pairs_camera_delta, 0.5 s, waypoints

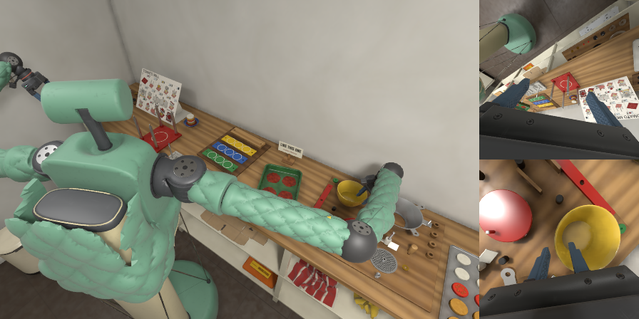R 591 188 1223, -24 64 74, -31 -77 56, 36. L -964 -321 1304, 43 61 67, -12 -69 71, 110. Base. Camera 1098, -1 -71 -70

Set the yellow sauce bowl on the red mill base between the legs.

R: position x=+1 y=+22 z=+21 rotation rx=+0.1 ry=+0.0 rz=+0.0 | L: position x=+0 y=+0 z=+0 rotation rx=-0.1 ry=+0.0 rz=+0.0 | base forward=+0 left=+0 turn_left=+0.0
